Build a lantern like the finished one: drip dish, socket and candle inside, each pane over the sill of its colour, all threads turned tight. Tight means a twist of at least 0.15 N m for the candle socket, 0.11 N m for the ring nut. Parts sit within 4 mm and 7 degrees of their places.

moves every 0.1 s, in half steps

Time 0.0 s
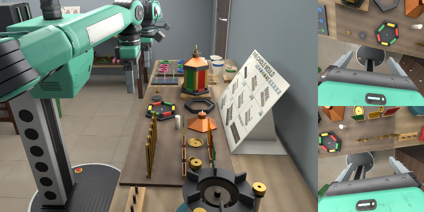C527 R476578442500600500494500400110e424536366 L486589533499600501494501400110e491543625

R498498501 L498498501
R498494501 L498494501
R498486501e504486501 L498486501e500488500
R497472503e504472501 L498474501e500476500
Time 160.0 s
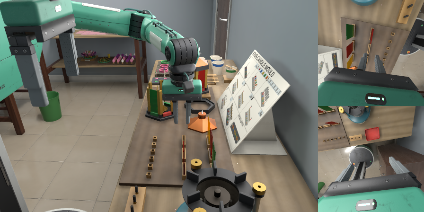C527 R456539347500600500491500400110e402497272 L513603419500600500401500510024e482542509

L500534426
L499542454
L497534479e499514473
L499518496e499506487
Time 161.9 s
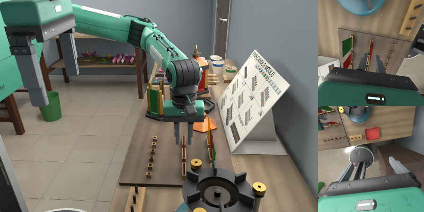C527 R456539347500600501491501400110e402497272 L513614410501600500401500510024e483547497

L500534500
L498532501
L498522501500498500500
L498512501500498500476
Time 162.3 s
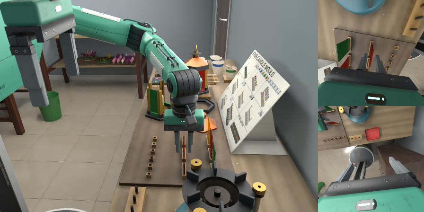C527 R456539347500600501491501400110e402497272 L513620409500600500400500509024e481551496

hold
L498500501
hold
L497498503
L497490503
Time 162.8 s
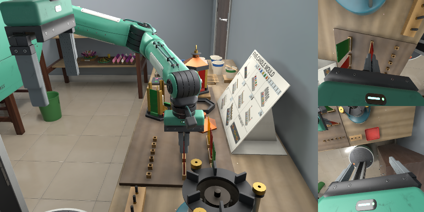C527 R456539347500600501491501400110e402497272 L513621409501600500400501509002e481551496

L497478503
L497450505500502500500
L495424511500504500500
L494404532500510500500e510448533
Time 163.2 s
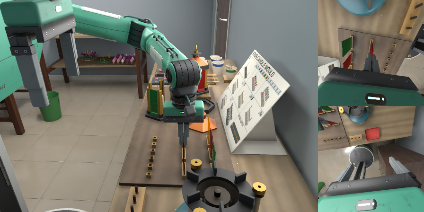C527 R456539347500600501491501400110e402497272 L513611410501600500401501511002e483547498

L492398558500518502500
L490394588500528502500
L486398612500536500500
L486416622500540500500
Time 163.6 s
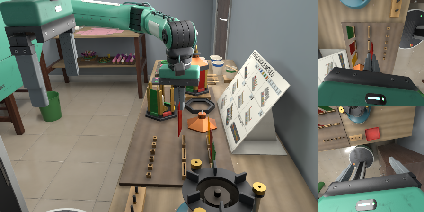C527 R456539347500600501491501400110e402497272 L511589427501600499405501530002e482535516

L484436628502542500500
L484464628502544500500e456476609
L484486628502544500500e449482605
L484498628502542500500e442492599
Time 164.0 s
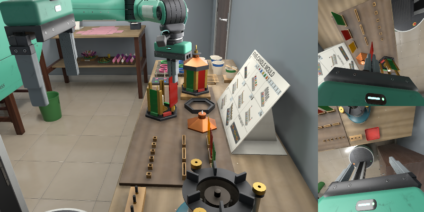C527 R456539347500600501491501400110e402497272 L509580454501600500419501558002e473530540

L486500629502542500500e434492599
L486500629500542500500
L485500624500542500500
L485502616502538500500
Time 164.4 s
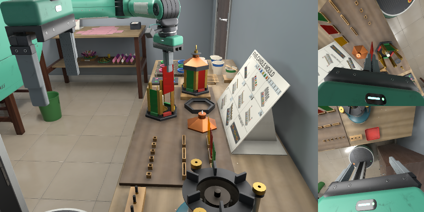C527 R456539347500600501491501400110e402497272 L506580481500600499441501581002e457528561

L487506602502534500500
L490510572500526500500
L495514544500516498500
L497512520
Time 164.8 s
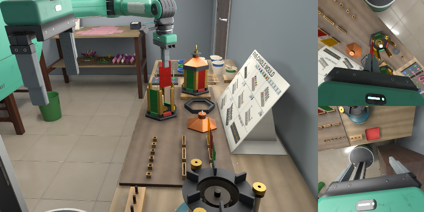C527 R456539347500600500491500400110e402497272 L504583498500600499458501591002e445528571

L499506506
hold
L498498500500500500500
hold
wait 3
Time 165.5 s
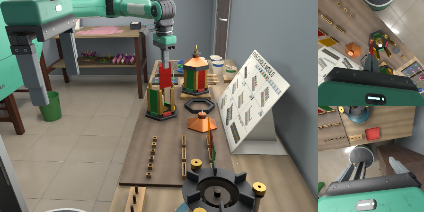C527 R456539347500600500491500400110e402497272 L504584499500600500458500591002e445529571

L497498497
hold
L499498498
hold
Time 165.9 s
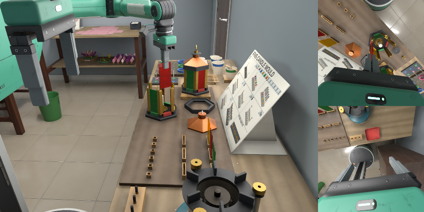C527 R456539347500600500491500400110e402497272 L504584498500600500458500591002e445529571

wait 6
L498500501
L498504501500502500500
L500514502
L500526502500502500500
